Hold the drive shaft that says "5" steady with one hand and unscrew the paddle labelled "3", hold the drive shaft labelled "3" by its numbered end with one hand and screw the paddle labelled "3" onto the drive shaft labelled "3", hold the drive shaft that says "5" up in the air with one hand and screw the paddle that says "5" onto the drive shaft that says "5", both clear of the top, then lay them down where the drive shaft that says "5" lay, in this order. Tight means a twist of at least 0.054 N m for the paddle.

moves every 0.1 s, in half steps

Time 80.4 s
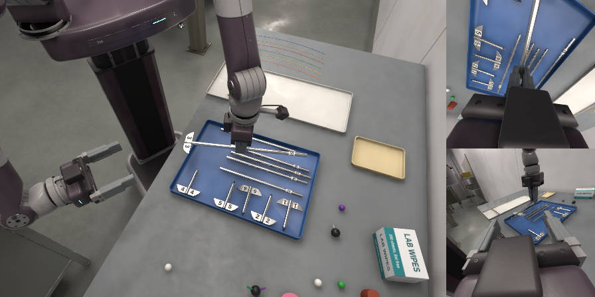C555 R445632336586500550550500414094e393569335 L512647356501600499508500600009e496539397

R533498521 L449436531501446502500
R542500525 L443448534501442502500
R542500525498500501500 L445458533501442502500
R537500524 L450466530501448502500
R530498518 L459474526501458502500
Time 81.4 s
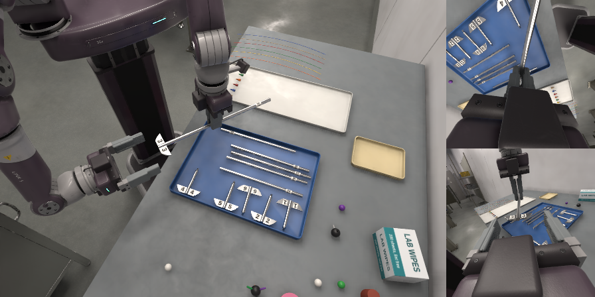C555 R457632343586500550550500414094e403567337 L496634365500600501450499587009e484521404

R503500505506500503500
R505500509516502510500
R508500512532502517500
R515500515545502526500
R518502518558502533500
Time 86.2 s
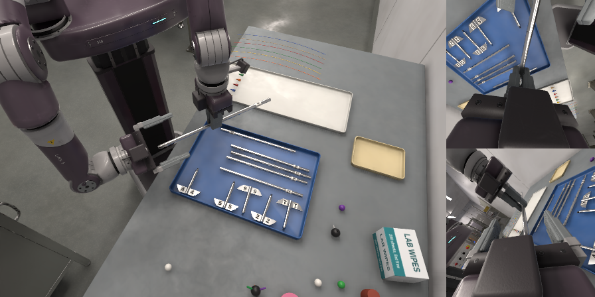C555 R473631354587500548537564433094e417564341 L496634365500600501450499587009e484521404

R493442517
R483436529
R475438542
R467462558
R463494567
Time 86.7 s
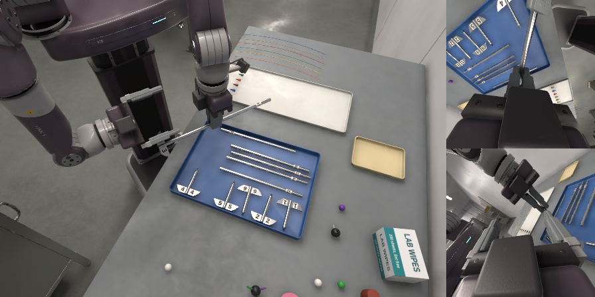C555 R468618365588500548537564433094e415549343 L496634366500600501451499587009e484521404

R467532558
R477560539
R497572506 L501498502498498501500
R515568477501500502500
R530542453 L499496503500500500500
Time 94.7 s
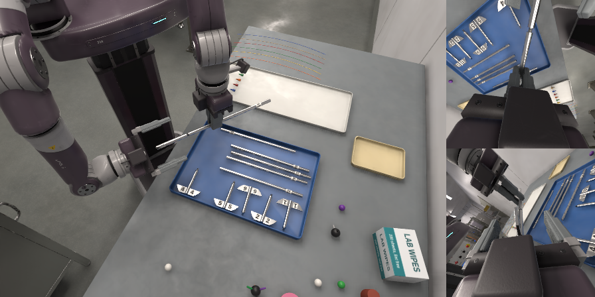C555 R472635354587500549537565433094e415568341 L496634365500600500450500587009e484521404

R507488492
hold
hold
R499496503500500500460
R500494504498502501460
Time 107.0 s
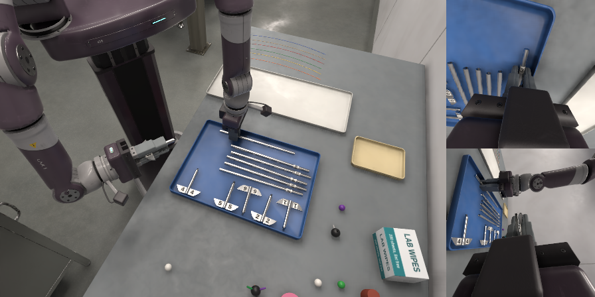C555 R465634350587500549494401511009e408570344 L510674385500600500535500594013e501550401

hold
hold
hold
L498498505
L498490505
L499476503
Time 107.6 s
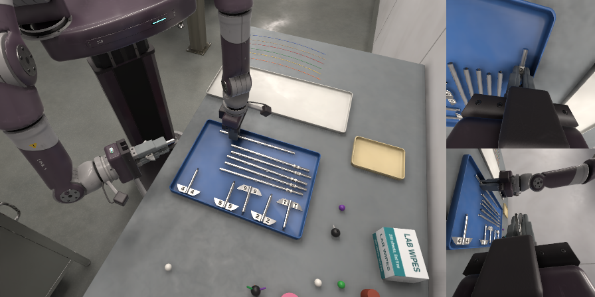C555 R465634350587500549494401511009e408570344 L510674385501600501535499594009e501550401

L500462500500498500500
L501456502500490500500
L501454502500480500500
L503460501500468500500
L503470501500456500500
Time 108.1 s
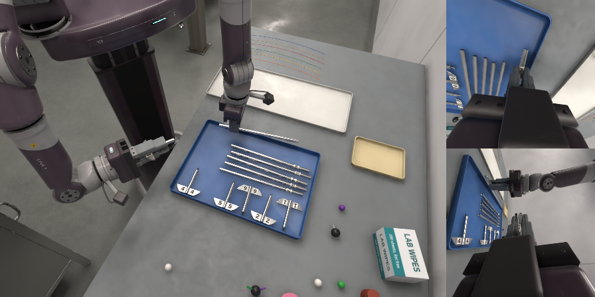C555 R465634350587500549494401511009e408570344 L510665385500600501525499597009e500541403

L504476503499448498500
L504480503499444498500
L503480501499440498500
L504480503500440500500
L504480503502440499500
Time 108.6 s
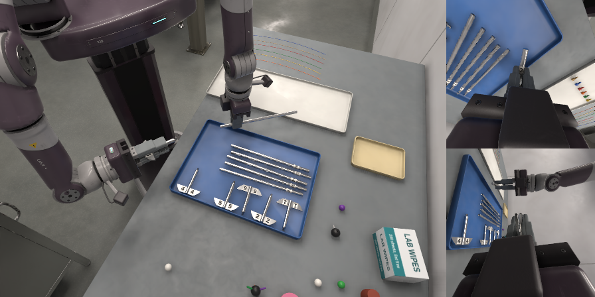C555 R465634350587500549494401511009e408570344 L511659385500600500469500595009e500536405

L504482503502440499500
L501482502499440498500
L503482501499440498500
L504480503501440497500
L504482503502442499500
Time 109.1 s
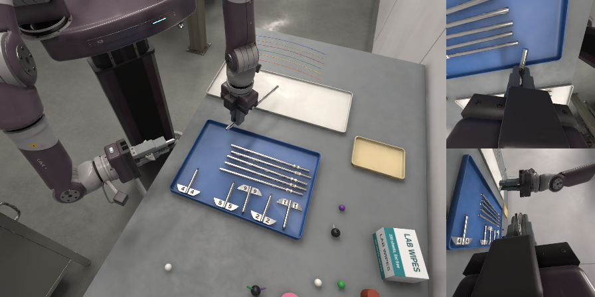C555 R465634350587500549494401511009e408570344 L512655385500600501427500568009e499532407

L504484503500440500500
L504484503500440500500
L502486504501440497500
L504486503501440497500
L504486503500440500500
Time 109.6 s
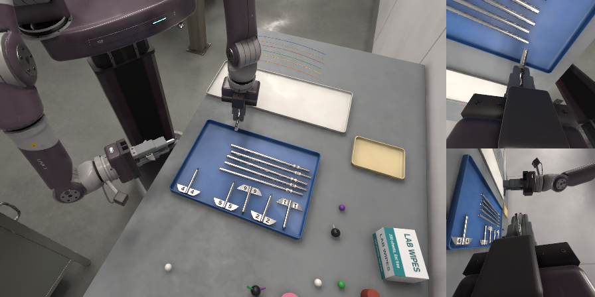C555 R465634350587500549494401511009e408570344 L513651386500600501402500519009e499530408

L504486503500440500500
L502486504502440499500
L502486504502440499500
L503486501500440500500
L504486503499442498500
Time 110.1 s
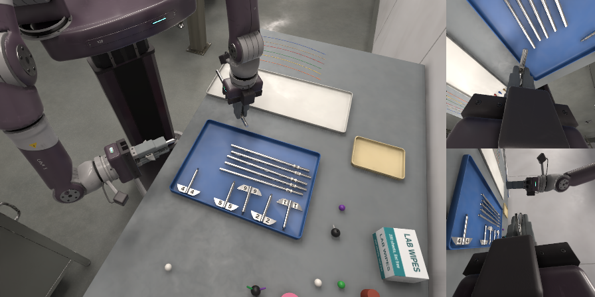C555 R465634350587500549494401511009e408570344 L514647386500600501409500458009e499527410

L504486503497442499500
L504486503495444498500
L506488499487448496500
L507488496478454491500
L507490496474462489500
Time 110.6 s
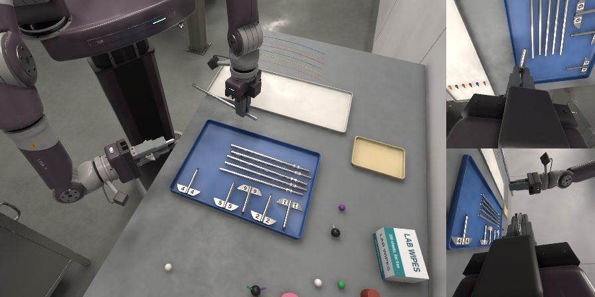C555 R465634350587500549494401511009e408570344 L515645385503600493437497422009e499524413

L508490498474472489500
L508492498474478489500
L505492497475482491500
L502492499479484495500
L502494499482488496500
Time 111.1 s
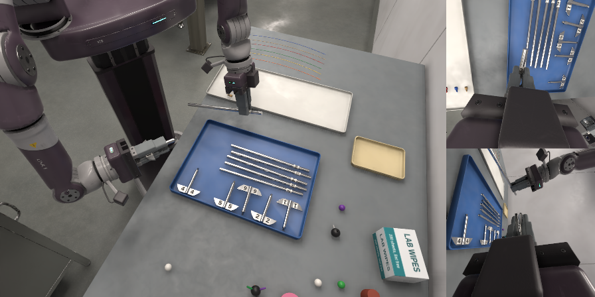C555 R465634350587500549494401511009e408570344 L517643384518594471457481412009e496523417

L503496501485490497500
L505496502487490496500
L502494499485490497500
L499494498485490497500
L501494497478486498500
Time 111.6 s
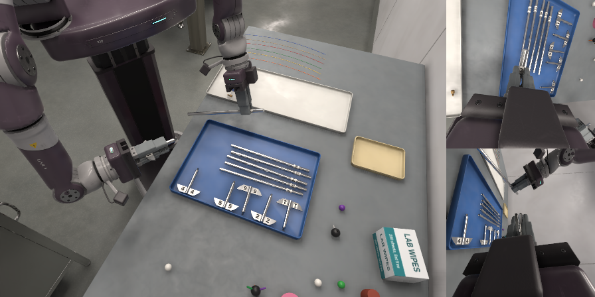C555 R465634350587500549494401511009e408570344 L518642383525588460465470411009e496524418

L507490496464478496500
L509486495453472495500
L509484495446470496500
L507484496445474499500
L507484496445478502500
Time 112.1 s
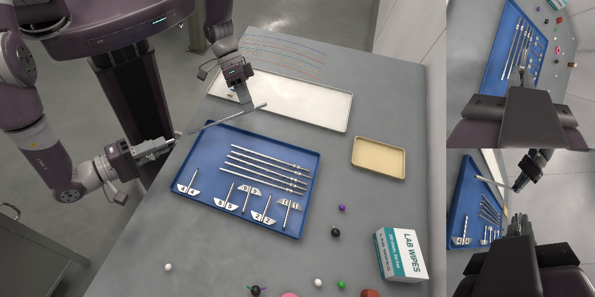C555 R465634350587500549494401511009e408570344 L521639381540565436484436425009e497533419

L506484499444482504500
L506484499441486508500
L504484498439492509500
L504482498439494509500
R502498504 L505482502444494509500
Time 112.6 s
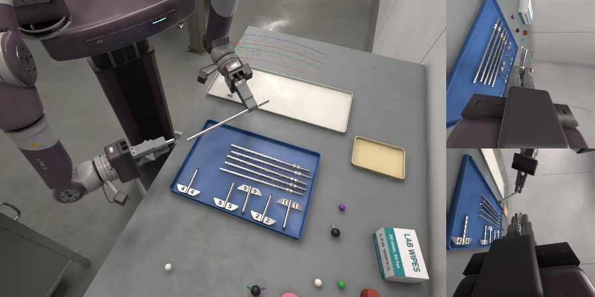C555 R465634350587500549494401511009e408570344 L522636380546529416497406466009e502552421

R503498505 L505484502451494505500
R505498506 L504488503462494504500
R506498508 L502490504472494503500
R504498507 L500494504485496501500e482520509
hold
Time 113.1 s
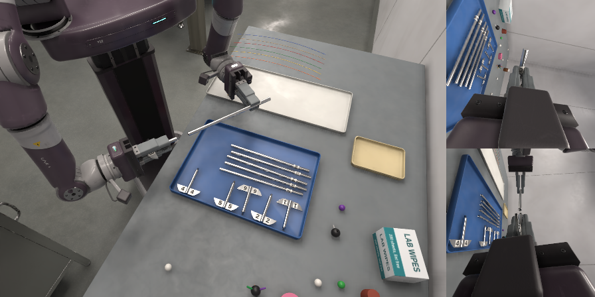C555 R467634351587500549494401511009e409569345 L524633380549503413501400497009e501564422

hold
R499498503 L500496500498500501500
R501498502503500501500 L500498500
R501498502
R499498503500500500500
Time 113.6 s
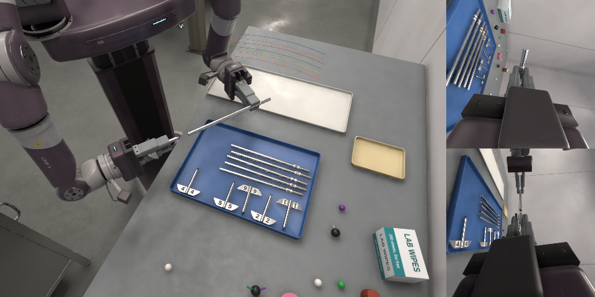C555 R467634351587500549494401509009e409570345 L524633380549503413501400497009e501565423

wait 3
L499498503
hold
hold
R502498504
R507498505500498500500
R513498507
R515498508499498498500
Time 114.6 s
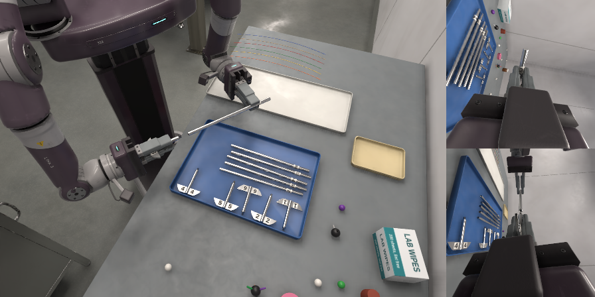C555 R468634351587500550494401510009e411570345 L523633380549503413501400497009e501565423

R514498509
R513498507
R508498507
R505498506
hold
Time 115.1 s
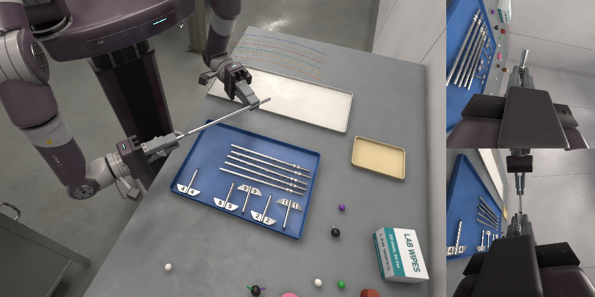C555 R471634353587499550493401510009e413570346 L524633380549503413501400497009e501565423

R501498502500498500500
hold
hold
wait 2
R496498502
hold
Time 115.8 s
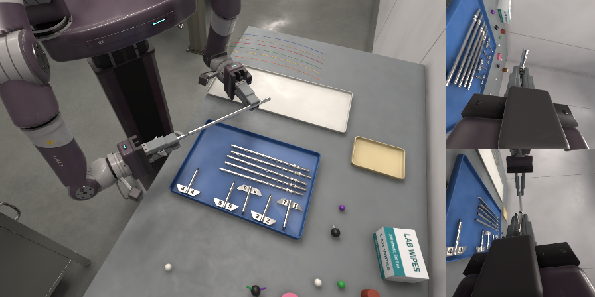C555 R471634353586499551493401510009e413570346 L524633380549503413501400497009e501565423

hold
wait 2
R500498504500502500500
R503498505
R505496504
R505496504
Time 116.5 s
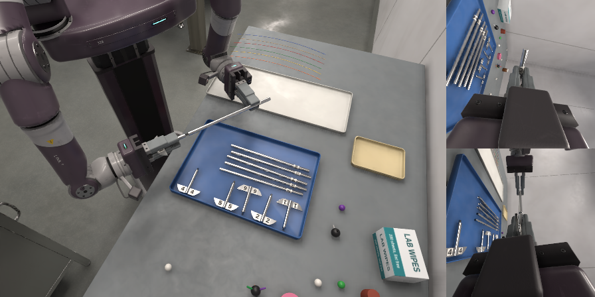C555 R472634353587499550493401510009e413570346 L523633380549503413501400497009e501565423

R503498505
R503498505
R503498505
hold
hold
hold
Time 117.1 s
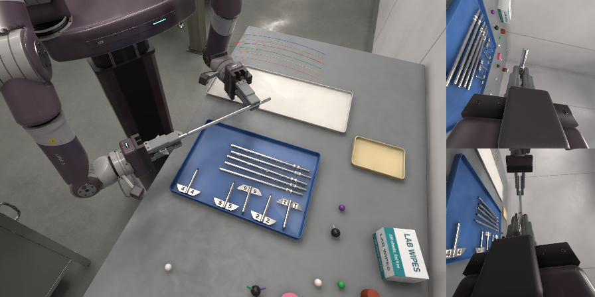C555 R472634354587499550493401510009e414570346 L524633380549503413501400497009e501565423

R502498504529500517500
R502498504559500535500
R500498504578500545500
R500498504586500548500
R502498504589500551500
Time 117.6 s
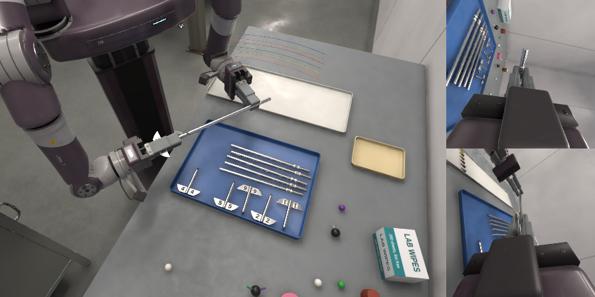C555 R472634354587499550522411460009e415569345 L524633380549503413501400498009e501564423

R502498504592500551500
R502498504592500551500
R502498504592500551500
R502496504591500550500
R500498504592500551500
